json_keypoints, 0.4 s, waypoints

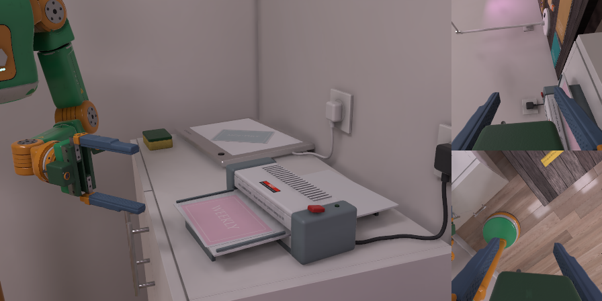R 346 -253 336, 0 0 -100, 0 -100 0, 80. L 398 28 125, 100 -2 -1, -1 1 -100, 80. Camera 807 -410 354, -47 82 -31, 87 49 -4
{"right": {"points": [346.6, -253.4, 456.2, 346.4, -203.4, 336.2, 346.4, -303.4, 336.2]}, "left": {"points": [278.3, 30.1, 125.8, 397.9, 28.8, 74.8, 398.7, 27.4, 174.8]}}

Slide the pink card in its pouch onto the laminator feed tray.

{"done": true}
